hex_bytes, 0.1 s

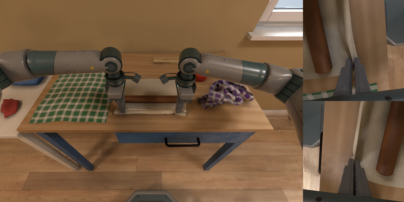R 127 537 387, 0 100 -5, 0 5 100, 2. L -135 537 391, 0 100 -5, 0 -5 -100, 7. Base. Head 0 50. Camera 1409, 0 77 63, 100 0 0

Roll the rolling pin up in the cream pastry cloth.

8058247BB86A800801F4D8027D97C87957E5803F55800800800800800
